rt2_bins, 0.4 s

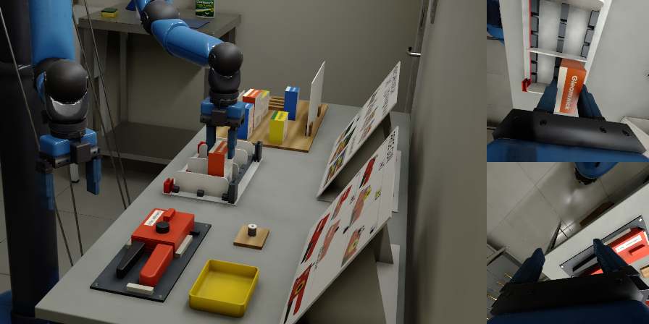R 281 -558 125, 0 -1 -100, 48 88 0, 94. L 487 -185 103, 0 0 -100, 100 -3 0, 39. Base. Camera 805 -1631 683, -17 91 -38, 98 20 6

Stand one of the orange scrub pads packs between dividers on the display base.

0 128 128 128 128 128 128 0 127 128 126 128 128 128 120 128 128 128
